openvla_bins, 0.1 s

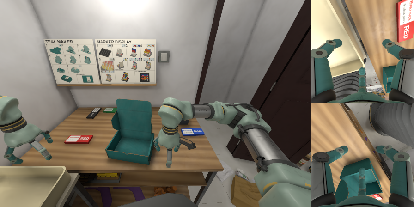R 56 230 474, 0 86 51, -89 23 -39, 78, tips 0 -47 147, 41 23 147, -40 23 147. L -510 216 457, 1 86 51, -15 -50 85, 107, tips 0 61 147, 53 -31 147, -53 -31 147. Base. Head -12 30. Camera 559, 0 -86 -51

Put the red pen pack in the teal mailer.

129 128 127 128 128 128 140 128 128 128 128 128 128 128 128 128 129 128 127 128 128 128 193 128 128 128 128 128 128 128 128 128 133 130 126 128 128
